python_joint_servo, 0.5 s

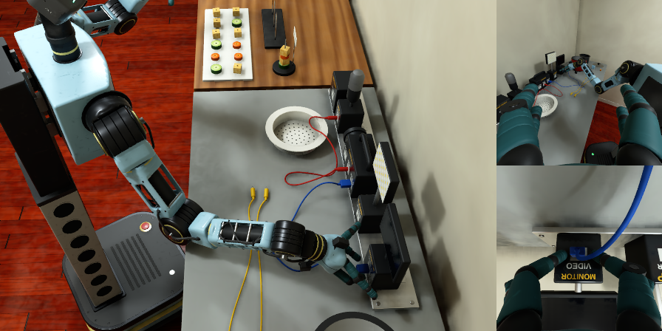R joints 11 25 57 92 30 -68 -118, 436 -705 934, 72 -42 -55, 49 87 -2, 32, tips 18 -25 132, 19 24 131, -19 93 115, -19 -92 115. L joints 57 28 -16 99 -61 88 -117, 431 65 1239, -18 -96 -22, -98 16 11, 112, tips 19 66 131, 19 -66 131, -19 -66 131, -19 66 131. Torso joints 674. Base. Camera -92 -1047 1981, 34 54 -77, 85 -53 0
right.servo_j([0.189, 0.439, 0.997, 1.613, 0.522, -1.189, -2.053])
right.gripper.move(0.032)
right.move_thumb(0.018, -0.025, 0.132)
right.move_index(0.019, 0.024, 0.131)
right.move_middle(-0.019, 0.093, 0.115)
right.move_ring(-0.019, -0.092, 0.115)
left.servo_j([0.998, 0.491, -0.271, 1.729, -1.068, 1.542, -2.045])
left.gripper.move(0.112)
left.move_thumb(0.019, 0.066, 0.131)
left.move_index(0.019, -0.066, 0.131)
left.move_middle(-0.019, -0.066, 0.131)
left.move_ring(-0.019, 0.066, 0.131)
torso.move(0.674)
base.move(0.000, 0.000, 0.000)

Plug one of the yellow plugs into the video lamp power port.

right.servo_j([0.153, 0.431, 1.032, 1.735, 0.535, -1.282, -2.017])
right.move_middle(-0.019, 0.092, 0.115)
right.move_ring(-0.019, -0.092, 0.116)
